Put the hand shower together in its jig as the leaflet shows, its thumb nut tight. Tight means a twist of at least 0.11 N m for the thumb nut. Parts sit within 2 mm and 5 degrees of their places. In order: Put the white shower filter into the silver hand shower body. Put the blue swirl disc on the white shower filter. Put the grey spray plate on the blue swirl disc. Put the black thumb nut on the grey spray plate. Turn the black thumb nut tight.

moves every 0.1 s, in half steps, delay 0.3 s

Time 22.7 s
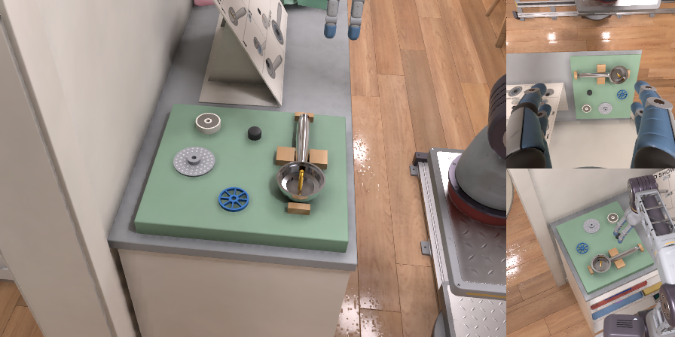C545 R536608451499600500489500401126t518426647i518574647m482574647r482426647e625536420

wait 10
R492506503t500504500i500496500m500496500r500504500
R483514504t500507500i500493500m500493500r500507500
R468526507t500510500i500490500m500490500r500510500
R460536508t500510500i500490500m500490500r500510500
R446548513t500509500i500490500m500490500r500510500
R439556513t500506500i500490500m500490500r500510500
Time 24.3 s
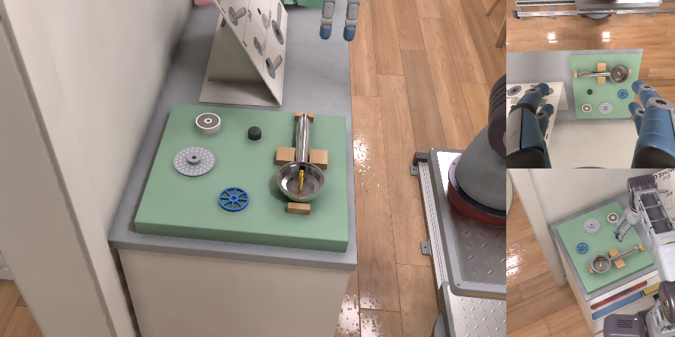C545 R532610451499600500489500401117t518433647i518566647m482566647r482434647e622535421

R432562515t500505500i500489500m500489500r500511500
R434562516t500505500i500489500m500489500r500511500
R434562516t500507499i500489498m500489498r500511498
R435564515t500508500i500489494m500489494r500511494
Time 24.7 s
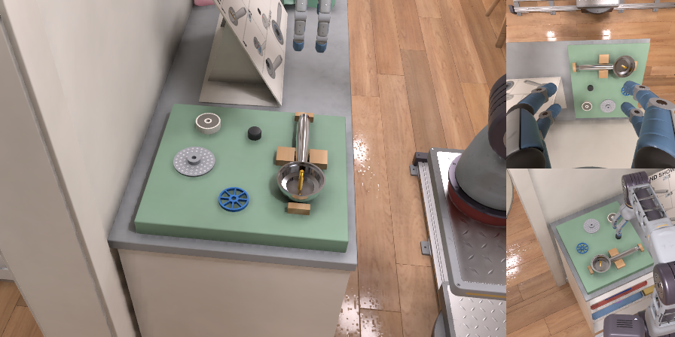C545 R521621454500600500489500401094t518443647i518554647m482554647r482446647e609536426

R437566514t500508500i500489489m500489489r500511489
R438566516t500508497i500490486m500490486r500510486
R440568515500500500500t500509493i500496493m500496493r500504493
R441568513t500509490i500496494m500496494r500504494
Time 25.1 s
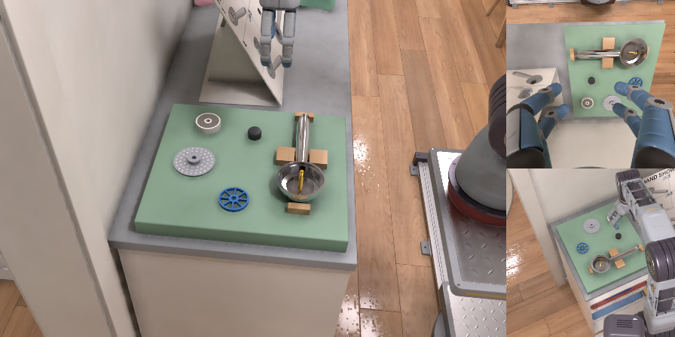C545 R508634457500600500489500401070t518452647i518539641m482539641r482461641e593538430

R441570513t500507491r500502497
R441568513
R443572512t500502496i500500499m500500499
R445570511t500503496
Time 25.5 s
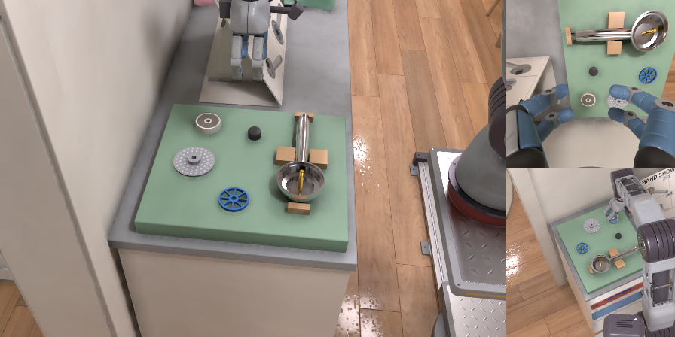C545 R497646459500600500489500401053t518463638i518532632m482532632r482468632e581542434

R447572512t500503499i500499500m500499500r500501500
R450568512t500503501i500493498m500493498r500507498
R456560511t500501498i500501500m500501500r500499500
R467548508i500502500m500502500
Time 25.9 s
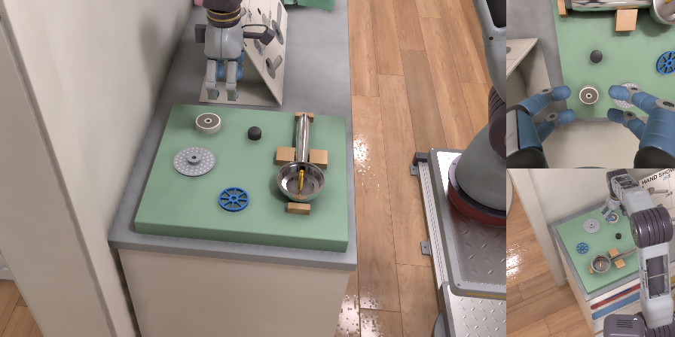C545 R484662462500600500489500401048t518468632i518531630m482531630r482469630e563551439

R477534506r500496501
R485524503
R491512501
hold
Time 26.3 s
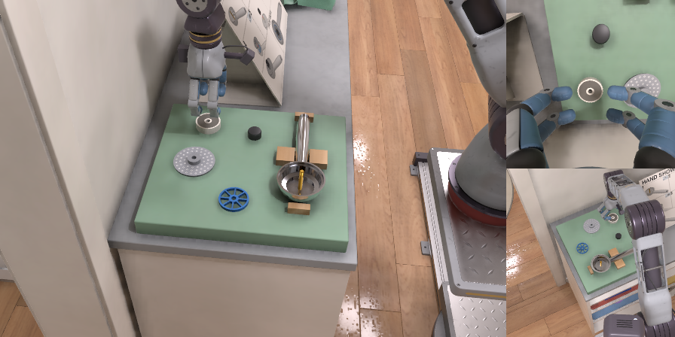C545 R477672464500600500489500401046t518469630i518531630m482531630r482469630e554558442

hold
hold
R503512501
R504528499
R504540499
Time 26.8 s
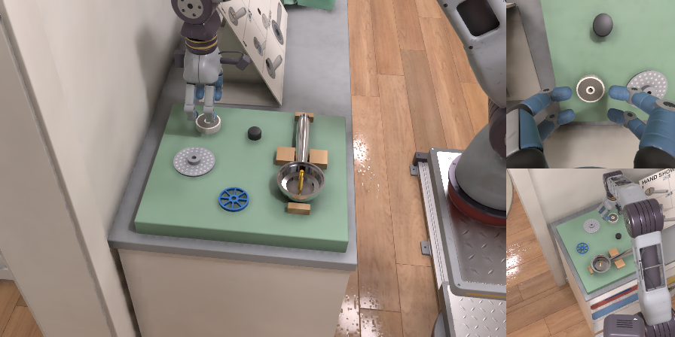C545 R476674464500600500489500401047t518469630i518531630m482531630r482468630e552559442

R502540499
R502534499
R500524500
R500510500
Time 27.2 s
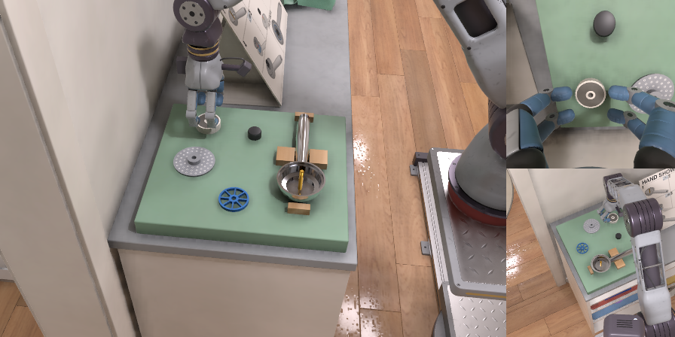C545 R477679464500600500489500401047t518469630i518531630m482531630r482468630e550561443

R500504500
hold
hold
hold
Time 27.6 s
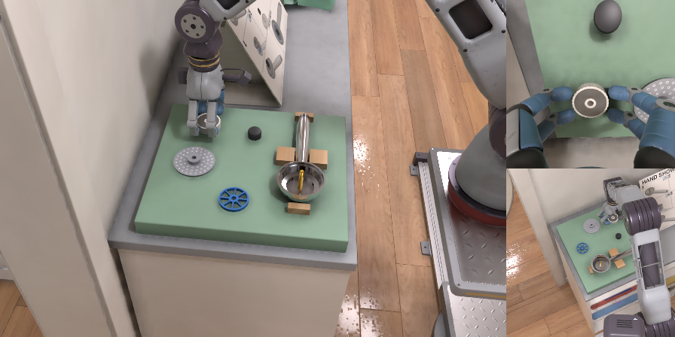C545 R477683464500600500489500401047t518469630i518531630m482531630r482468630e549562443

Rt500502500i500497500m500497500r500503500
Rt500504500i500496500m500496500r500505500
Ri500496500m500496500
Rt500505500i500496500m500496500r500505500
Rt500504500i500496500m500496500r500505500
Ri500496500m500496500r500502500
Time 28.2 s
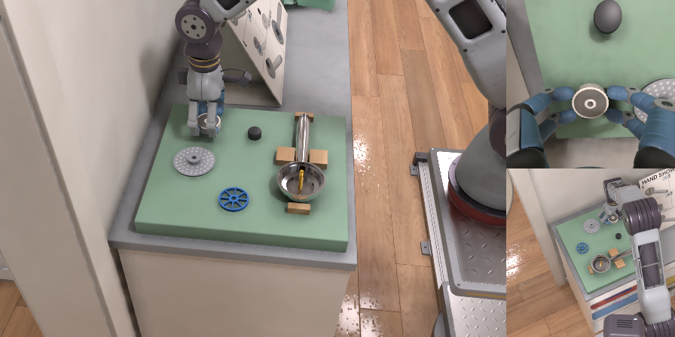C545 R477684464500600500489500401041t518471630i518529630m482529630r482472630e549562443

Rt500499500i500499500m500498500
Rt500501499i500495498m500495498r500505498
Rt500504498i500492497m500492497r500508497
Rt500503499i500495498m500495498r500506498
R500494500
R500486500
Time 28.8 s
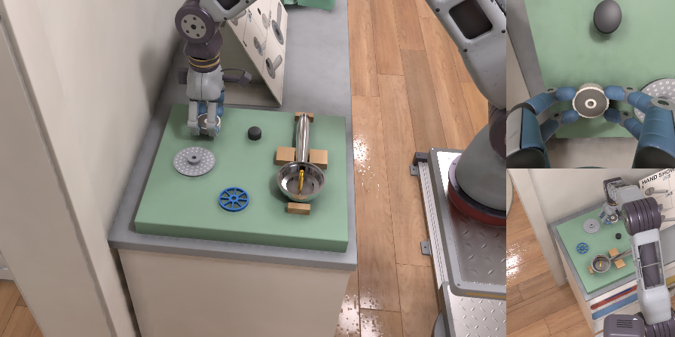C545 R477683464500600500489500401036t518474630i518526630m482526630r482474631e549562443

R502470499
R507454493
R520448479
R539454461
R556466444
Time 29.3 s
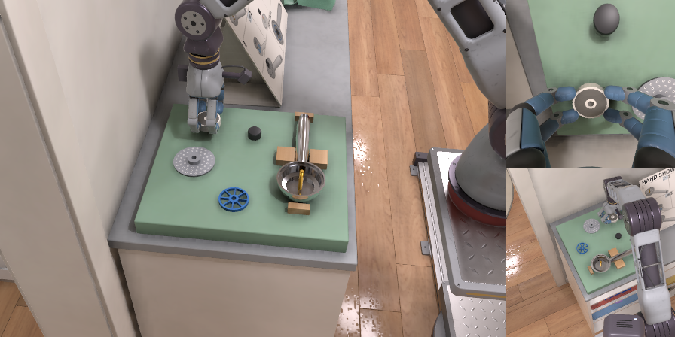C545 R477680464500600500489500401036t518474630i518526630m482526630r482474631e551560442

R569476431
R575484425
R578484423
R578486423i500494498m500494498r500507497
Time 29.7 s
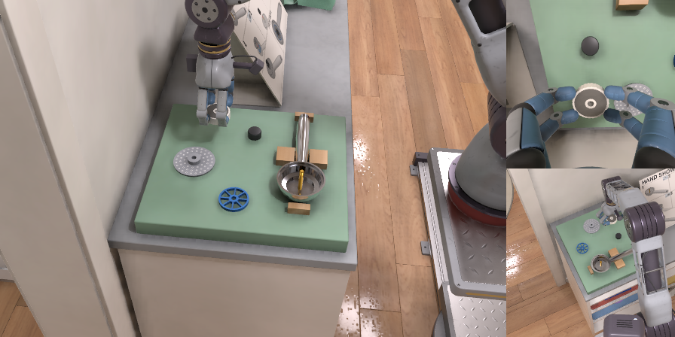C545 R484672457499600500489500401036t518474630i518526630m482526630r482474631e559554438

R578488423499498498500t500504498i500493497m500493497r500508496
R576492424i500492497m500492497r500509496
R576494424t500503499i500494498m500493498r500507497
R572498429t500504498i500493497m500492497r500508497
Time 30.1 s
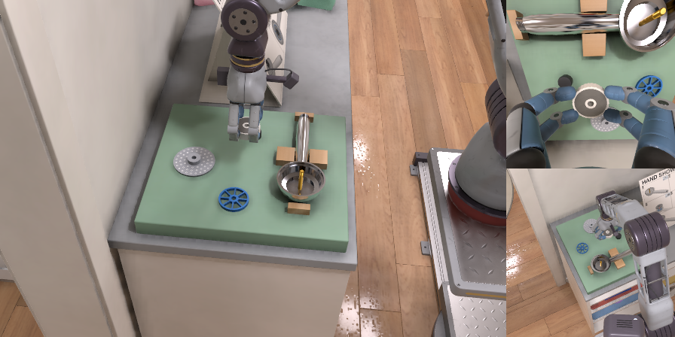C545 R501668440499600500489500401036t518474630i518526630m482526630r482474631e575544428

R564500437t500503499i500494498m500493498
R551502451t500504498i500493497m500492497
R536502464t500503499m500493498
R520502479i500494498m500494498r500506498
